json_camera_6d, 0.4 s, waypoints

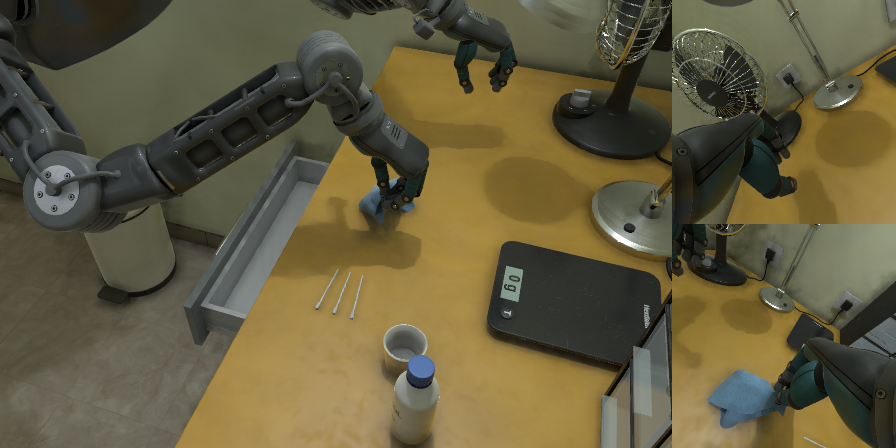R 81 -49 852, -8 62 78, 96 27 -12, 0, tips 15 39 125, 21 52 126, 4 52 126, -12 47 122. L 244 -232 982, 14 64 75, -99 12 8, 29, tips 15 -25 125, 21 -68 126, 4 -68 125, -12 -69 122. Base. Camera 1561, 0 -70 -71
{"right": {"position": [0.081, -0.049, 0.852], "rotation": [0.284, -0.739, 0.611, 0.956, 0.269, -0.120], "gripper": 0.000, "thumb": [0.015, 0.039, 0.125], "index": [0.021, 0.052, 0.126], "middle": [0.004, 0.052, 0.126], "ring": [-0.012, 0.047, 0.122]}, "left": {"position": [0.244, -0.232, 0.982], "rotation": [0.033, 0.757, -0.652, -0.990, 0.115, 0.084], "gripper": 0.029, "thumb": [0.015, -0.025, 0.125], "index": [0.021, -0.068, 0.126], "middle": [0.004, -0.068, 0.125], "ring": [-0.012, -0.069, 0.122]}, "base": [0.000, 0.000, 0.000]}

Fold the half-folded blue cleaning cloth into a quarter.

{"right": {"position": [0.080, -0.046, 0.852], "rotation": [0.285, -0.741, 0.608, 0.956, 0.269, -0.120], "gripper": 0.000, "thumb": [0.016, 0.054, 0.120], "index": [0.020, 0.043, 0.122], "middle": [0.005, 0.047, 0.124], "ring": [-0.012, 0.048, 0.122]}, "left": {"position": [0.244, -0.232, 0.982], "rotation": [0.033, 0.758, -0.652, -0.990, 0.115, 0.084], "gripper": 0.029, "thumb": [0.015, -0.025, 0.125], "index": [0.021, -0.069, 0.126], "middle": [0.004, -0.069, 0.126], "ring": [-0.012, -0.069, 0.122]}, "base": [0.000, 0.000, 0.000]}
